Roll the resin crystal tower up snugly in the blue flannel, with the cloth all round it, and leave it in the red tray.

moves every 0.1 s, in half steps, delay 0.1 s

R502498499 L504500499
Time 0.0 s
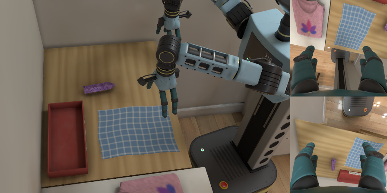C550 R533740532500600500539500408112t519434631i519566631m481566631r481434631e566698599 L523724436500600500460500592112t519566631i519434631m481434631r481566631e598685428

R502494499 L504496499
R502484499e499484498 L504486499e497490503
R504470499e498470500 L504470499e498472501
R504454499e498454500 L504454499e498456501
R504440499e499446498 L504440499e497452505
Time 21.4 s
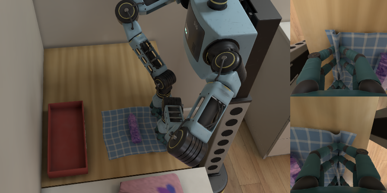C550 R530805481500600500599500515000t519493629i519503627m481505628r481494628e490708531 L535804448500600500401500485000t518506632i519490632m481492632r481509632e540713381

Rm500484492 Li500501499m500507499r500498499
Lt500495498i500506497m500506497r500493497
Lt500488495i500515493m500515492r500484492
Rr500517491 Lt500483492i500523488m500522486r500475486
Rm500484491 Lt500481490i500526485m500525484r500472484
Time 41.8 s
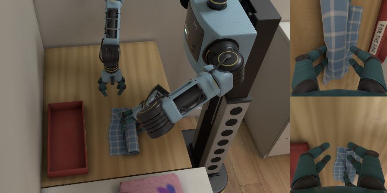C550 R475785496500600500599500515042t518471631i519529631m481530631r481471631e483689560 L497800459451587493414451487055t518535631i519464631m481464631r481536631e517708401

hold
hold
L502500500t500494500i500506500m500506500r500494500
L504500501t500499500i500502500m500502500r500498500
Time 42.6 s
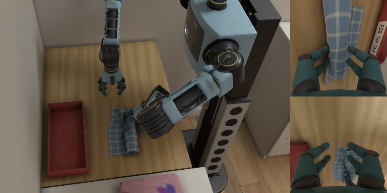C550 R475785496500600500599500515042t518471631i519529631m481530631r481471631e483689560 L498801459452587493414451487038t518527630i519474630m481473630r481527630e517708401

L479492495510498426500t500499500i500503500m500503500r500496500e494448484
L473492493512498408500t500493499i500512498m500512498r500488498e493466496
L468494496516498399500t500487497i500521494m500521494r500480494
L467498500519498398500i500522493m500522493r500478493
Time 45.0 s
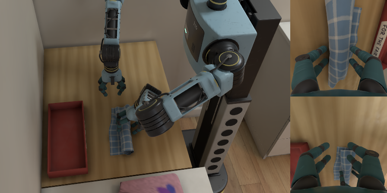C550 R475785496500600500599500515042t518471631i519529631m481530631r481471631e483689560 L493800458456590493411456487055t518536631i519464631m481464630r481536631e516704400

L500500500498500510500
hold
hold
hold
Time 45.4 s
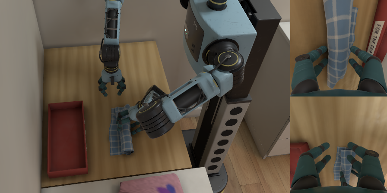C550 R475785496500600500599500515042t518471631i519529631m481530631r481471631e483689560 L493800458450586492415450487055t518536631i519464631m481464630r481536631e517707401

L504500501t500494500i500506500m500506500r500494500
Lt500499500i500502500m500502500r500498500
L506502501t500494500i500509499m500509500r500491499
L504502501501500496500t500495500i500505500m500505500r500495500
L499500498502500476500e495476497
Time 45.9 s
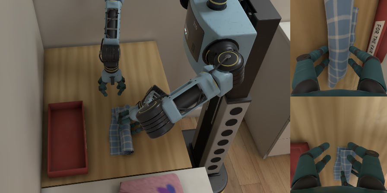C550 R475785496500600500599500515042t518471631i519529631m481530631r481471631e483689560 L493800458450586492414450487046t518532631i519469631m481469631r481531631e517707401

L491496496506500450500t500496500i500504500m500504500r500496500
L481494493510498424500t500496500i500504500m500504500r500495500e494458490
L474492496514498409500i500506499m500505499r500494499e491474502
L467494498516498401500t500491498i500513497m500513497r500486497e485504527
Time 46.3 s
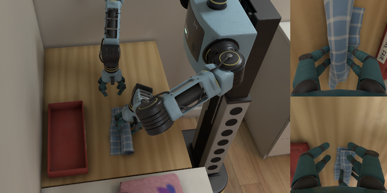C550 R475785496500600500599500515042t518471631i519529631m481530631r481471631e483689560 L492801457480598495403480486039t518528631i519473631m481473631r481528631e516702400

L467498500518498399500t500486496i500521494m500520494r500479494
L472502504518498408500m500520494
L483504504516500424500
L495504505511500453500
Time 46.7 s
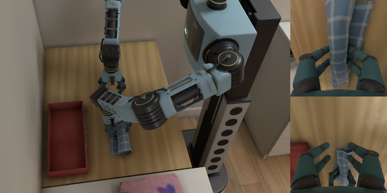C550 R475785496500600500599500515042t518471631i519529631m481530631r481471631e483689560 L487800456539592505409539486037t518527630i519474631m481474630r481527631e513706408

L501502502505500479500
hold
L504500499
hold
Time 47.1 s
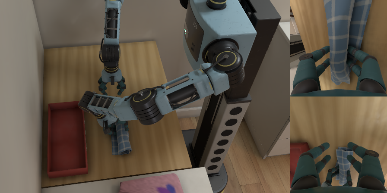C550 R475785496500600500599500515042t518471631i519529631m481530631r481471631e483689560 L487801457553585509416553487037t518527630i519474631m481474630r481527631e511712417

hold
L506496501498500501500
L510494500498500508500t500490498i500516496m500516496r500483495
L513494499495500530500t500498499i500505499m500504499r500494498
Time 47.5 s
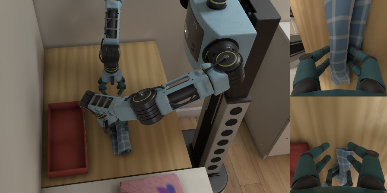C550 R475785496500600500599500515042t518471631i519529631m481530631r481471631e483689560 L487800457552585508416553487037t518527630i519474631m481474630r481527631e511712416

L513496499491500553500t500507501i500493501m500493501r500505500
L511494498488500575500t500509500i500490500m500490500r500508500
L513494499487500589500t500509500i500489500m500489500r500510500
L516496502487502596500t500504500i500494500m500494500e515466456
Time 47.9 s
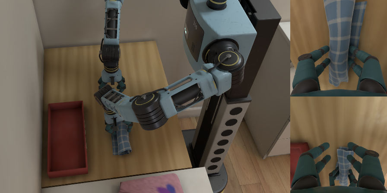C550 R475785496500600500599500515042t518471631i519529631m481530631r481471631e483689560 L488800456512599500402512485052t518535631i519467631m481467631r481533631e513701404

L517500506490502594500r500503500e523512466
L513500507491502586500e523544483
L509500506492500574500r500499500
L505500505496500550500
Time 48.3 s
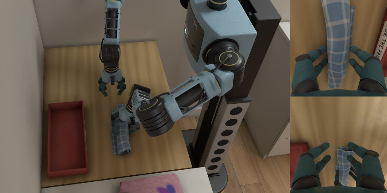C550 R475785496500600500599500515042t518471631i519529631m481530631r481471631e483689560 L489800457465594494407465487055t518536631i519464631m481464631r481536631e516702399

hold
hold
L500500500
hold
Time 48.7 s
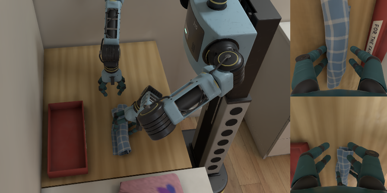C550 R475785496500600500599500515042t518471631i519529631m481530631r481471631e483689560 L489800457451587493414450487055t518536631i519464631m481464631r481536631e518707400

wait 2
L502500500t500489500i500511500m500511500r500489500
L504500501t500496500i500505500m500505500r500495500
L506502501t500492499i500513498m500513498r500487498
L506502499500500498500t500487497i500521495m500520495r500480495
L499500498502500476500t500486496i500522494m500521494r500479494
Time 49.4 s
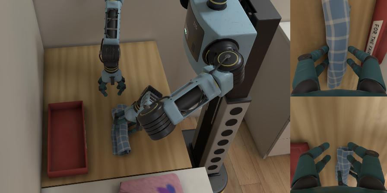C550 R475785496500600500599500515042t518471631i519529631m481530631r481471631e483689560 L489800457451587493414450487043t518530631i519470631m481470631r481529631e518708400

L491496496505500452500t500486497m500519495
L481494495508498424500r500479495
L475496494512498408500i500520494
L468496496516498399500m500519495
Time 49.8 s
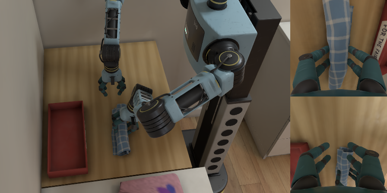C550 R475785496500600500599500515042t518471631i519529631m481530631r481471631e483689560 L488800456473596494405473487039t519528630i519473631m481474630r481528630e516702399

L467500500518498399500
L474506504518498408500
L482508506516498424500r500480494
L494504507512498451500
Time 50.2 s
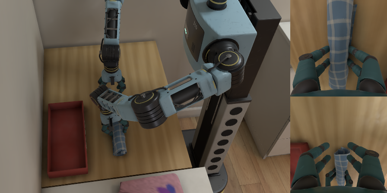C550 R475785496500600500599500515042t518471631i519529631m481530631r481471631e483689560 L483800455539592504409539486039t519528631i519473631m481473631r481527631e511709415

hold
hold
hold
hold
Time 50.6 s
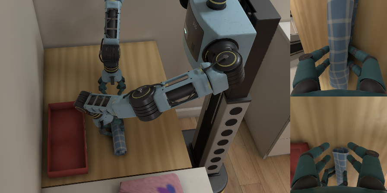C550 R475785496500600500599500515042t518471631i519529631m481530631r481471631e483689560 L482801456552585508416553487039t519528631i519473631m481473631r481527631e511713420

hold
R502484500 L506498501
R502468500 L508494500501500506500t500491498i500514496m500514496r500487496
R502448500 L510494500497500522500t500504500i500498500m500498500r500502500
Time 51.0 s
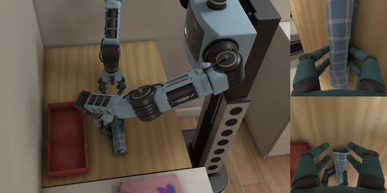C550 R475784496500600500599500515042t518471631i519529631m481530631r481471631e483688561 L483800457552585508416552487039t519528631i519473631m481473631r481527631e511712419

R502434500 L511494498494500540500t500515501i500485501m500485501r500516501
R502426500 L511494498493500556500t500517500i500482500m500482500r500518500
R504424501 L510494500491500562500t500515500i500482500m500482500r500518500
R502422500e505462512 L510496502494500558500t500506499i500491499m500491499r500509499
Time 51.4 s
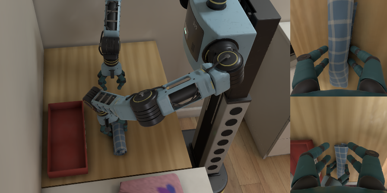C550 R475774496500600500599500515042t518471631i519529631m481530631r481471631e484684563 L483800456533594504407533485059t519539631i519464632m481463631r481537632e512706410

R502422500e507460514 L509500504496500550500t500502500m500497500r500503500
R500424500e507462512 L507506504498500533500
R502428500e508466510 L505512503
R502440500 L502514500499500504500
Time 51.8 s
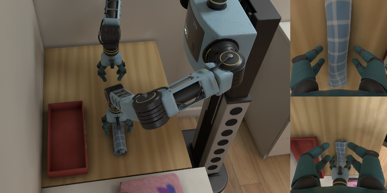C550 R475759496500600499599500515042t518471631i519529631m481530631r481471631e485675567 L484801456501600500401501485075t519546631i519455631m481455631r481545631e513699403

R502454500 L502514500
R502472500 L502510500
hold
hold
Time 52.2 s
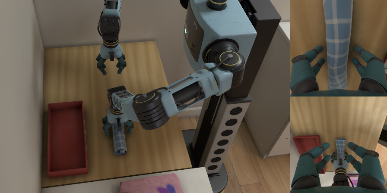C550 R475751496500600500599500515042t518471631i519529631m481530631r481471631e486672568 L484803457500600500401500485075t519546631i519455631m481455631r481545631e513700404

hold
L502498500t500494500i500507501m500506500r500495500
L502496500t500488500i500513501m500512500r500489500
Lt500488500i500513500m500512500r500489500
Lt500488500i500512500m500512500r500489500
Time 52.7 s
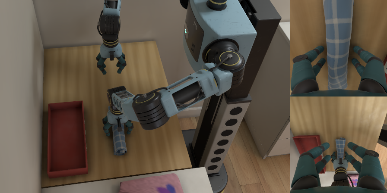C550 R475751496500600500599500515042t518471631i519529631m481530631r481471631e486672568 L484803457500600500401500485065t519541631i519459631m481459631r481542631e513701404

Lt500490500i500511500m500511500r500488500
Lt500496499i500505499m500505499r500494499
Lt500496500i500504500m500504500r500496500
L502496500t500496499i500505499m500505499r500495499
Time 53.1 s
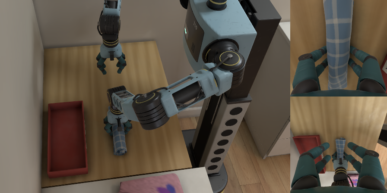C550 R475751496500600500599500515042t518471631i519529631m481530631r481471631e486672568 L484803457500600500401500485042t519529631i519471631m481471631r481529631e513700404

L502476500t500491498i500513497m500513497r500488497
L504454499t500487496i500521494m500520494r500481494
L508430492t500486497i500522494m500521494r500480494
L510420484t500487497i500521494
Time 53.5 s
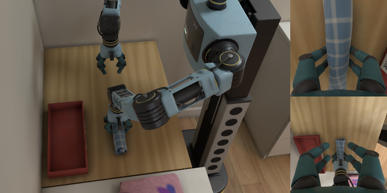C550 R475751496500600500599500515042t518471631i519529631m481530631r481471631e486672568 L484799457500600500401500485038t519527630i519473631m481473631r481527631e513698403

L511422478
L512436476
L509460482i500520494
hold
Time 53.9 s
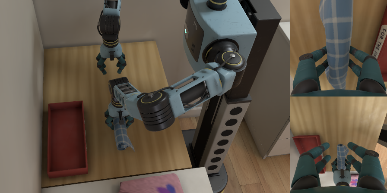C550 R475751496500600500599500515042t518471631i519529631m481530631r481471631e486672568 L486786453499600500401500485037t519526630i519473631m481474630r481526630e517691396

Lt500488497i500519494r500482495
Lm500518495
hold
Li500519495
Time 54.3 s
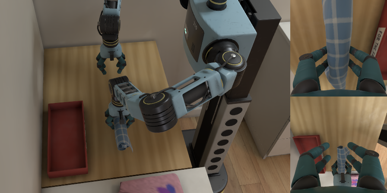C550 R475751496500600500599500515042t518471631i519529631m481530631r481471631e486672568 L486784452500600500401500485037t519526630i519473631m481474630r481526630e518689394

L492492498
L472482495499500504500e494486507
L443468488499500506500
L417456484498500508500r500483495
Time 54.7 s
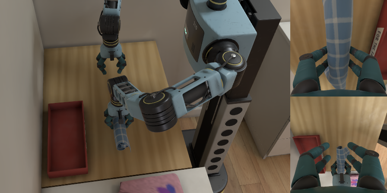C550 R475751496500600500599500515042t518471631i519529631m481530631r481471631e486672568 L484783452500600500401500485036t519526630i519474631m481474630r481526630e517689395

L398446479498498508500i500518495
L388442479500498510500t500489498m500517496r500484496
L386440479498498510500i500517495m500516496
L388440479497498512500
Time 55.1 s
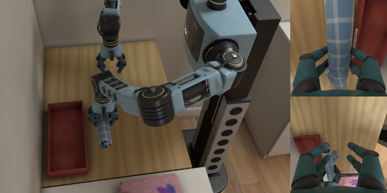C550 R475751496500600500599500515042t518471631i519529631m481530631r481471631e486672568 L465774447495600499401495484036t519526630i519474631m481474631r481526630e515685398

L388438479497498512500
L386438479499498512500t500490498i500516496m500515496r500485496
L386438479499498512500i500515496m500514496r500486496
L388440479497498512500t500491498r500486497
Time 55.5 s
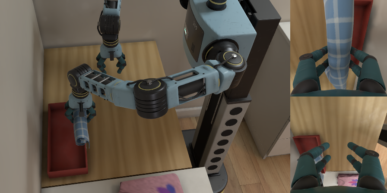C550 R475751496500600500599500515042t518471631i519529631m481530631r481471631e486672568 L444763443489599498402489483037t519526631i519473631m481474631r481526631e511685406

L398446481497498512500i500514496m500513497r500487497
L417456484498498510500
L443468488
hold
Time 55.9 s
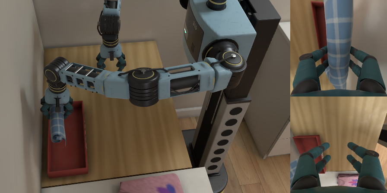C550 R475751496500600500599500515042t518471631i519529631m481530631r481471631e486672568 L427755440485599497403485482037t519526631i519473631m481474631r481526631e507686415

L492492498i500514497r500488497
Lm500513497
hold
L504498499500500502500
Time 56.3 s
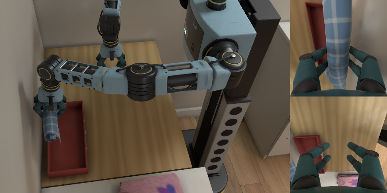C550 R475751496500600500599500515042t518471631i519529631m481530631r481471631e486672568 L423753439484599497403483482037t519526631i519473631m481474631r481526631e506686419

Lt500492498
hold
hold
hold
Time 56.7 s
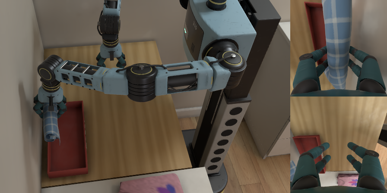C550 R475751496500600500599500515042t518471631i519529631m481530631r481471631e486672568 L423753439483598497403482482037t519526631i519473631m481474631r481526631e506686419

L504496501
L506496501
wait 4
R502504500 L504502501
R502516500e499516498 L504512501e498516508
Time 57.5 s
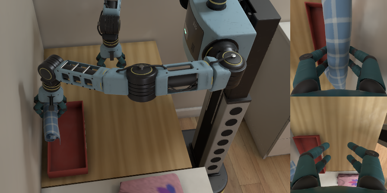C550 R475751496500600500599500515042t518471631i519529631m481530631r481471631e486672568 L424753439483598497403482482037t519526631i519473631m481474631r481526631e506686418

R502532500e499532498 L504530501e498530508
R502548500e499546498 L504546499e498546508
R502554500e499552498 L504552499e498554508
R502552500e499552498 L504550499e498554508
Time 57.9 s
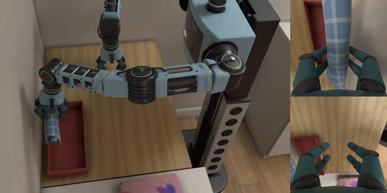C550 R475756496500600500599500515042t518471631i519529631m481530631r481471631e486677568 L424758439483598497403482482037t519526631i519473631m481474631r481526631e506690419

R504548501e499550498 L504546501e498552508
R504542501e500546498 L504542501e498548508
R504546501e500550498 L504544501e499550506
R502548500e500554498 L504546499e499554506
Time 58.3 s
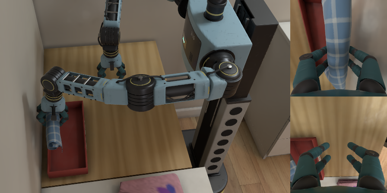C550 R475765496500600500599500515042t518471631i519529631m481530631r481471631e486685568 L424767439483598497403483482037t519526631i519473631m481474631r481526631e506699419

R502552499e499556498 L504550499e499558506
R502550499e499552498 L504548499e499554506
R502546500e499550498 L504544501m500512497e499550506
R502542500e500546500 L504540501e499546506
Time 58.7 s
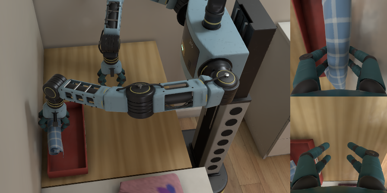C550 R475776496500600500599500515042t518471631i519529631m481530631r481471631e486697568 L424778439483598497403483482037t519526631i519473631m481474631r481526631e506710419

R504532501e502542500 L504530501e499544504
R504518501 L504516501
Li500513497
hold
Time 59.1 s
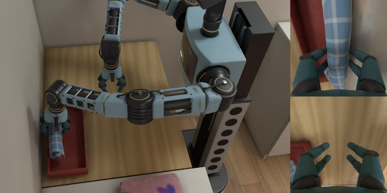C550 R475781496500600500599500515042t518471631i519529631m481530631r481471631e486702568 L424783439483598497403483482037t519526631i519473631m481474631r481526631e506715418

R502500500
hold
hold
hold
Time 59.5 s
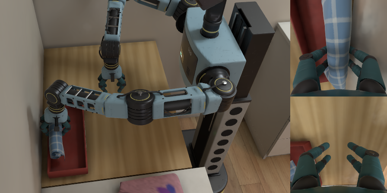C550 R475781496500600500599500515042t518471631i519529631m481530631r481471631e486702568 L424783439483598497403482482037t519526631i519473631m481474631r481526631e506715419

hold
L506518499
L508538500
L516554502501500494500
L523554506502500490500
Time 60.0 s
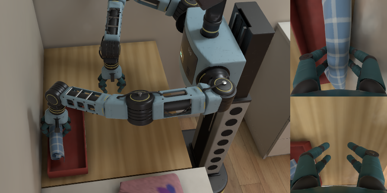C550 R475781496500600500599500515042t518471631i519529631m481530631r481471631e486702568 L424786439483598497403483482037t519526631i519473631m481474631r481526631e506717419

L535544507504500483500
L541534508503500478500
L537530507503500480500
L530530505501500486500
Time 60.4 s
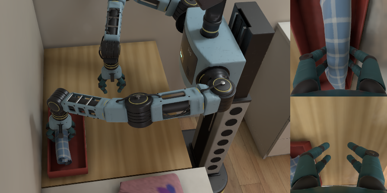C550 R475781496500600500599500515042t518471631i519529631m481530631r481471631e486702568 L429795440492600499402492482037t519526631i519473631m481474631r481526631e505722420

L520532503502500492500
L514532501501500494500
L510522500
hold
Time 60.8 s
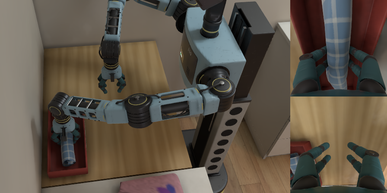C550 R475781496500600500599500515042t518471631i519529631m481530631r481471631e486702568 L433801441499600500402499481037t519526630i519473631m481474631r481526631e505725423

hold
hold
Lt500493499r500489498
Li500512497m500511497r500490498
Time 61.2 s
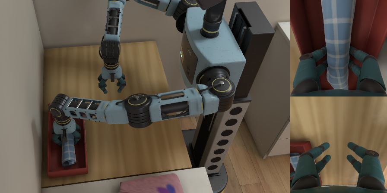C550 R475781496500600500599500515042t518471631i519529631m481530631r481471631e486702568 L433802441500600500402500482036t519525630i519474631m481474631r481526631e505726423

Lt500498500i500506499m500505499r500495499
L502496500t500507501i500495500m500494500r500506500
Lt500514500i500487500m500487500r500513500
L504494501t500514500i500485500m500486500r500514500
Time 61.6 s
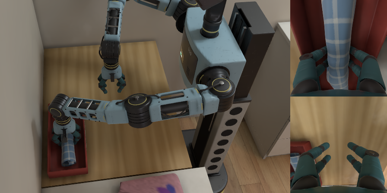C550 R475781496500600500599500515042t518471631i519529631m481530631r481471631e486702568 L433802441500600500402500481040t519529631i519472631m481472631r481528631e505726423

L504478501i500489500
L504458499t500504500m500495500
L504438499t500501500r500502500
L508428500
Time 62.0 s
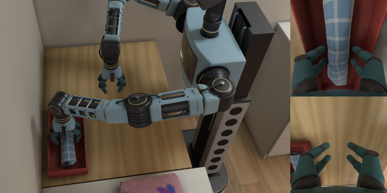C550 R475781496500600500599500515042t518471631i519529631m481530631r481471631e486702568 L433796441500600500402500482064t519540631i519460631m481460631r481540631e505723421

L522424493
L542428488
L567440479
L583456473
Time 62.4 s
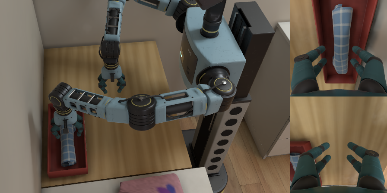C550 R475781496500600500599500515042t518471631i519529631m481530631r481471631e486702568 L437785440499600500402499481064t519540631i519460631m481460631r481540631e507716414

L580470474
L567482479
L540490489
hold
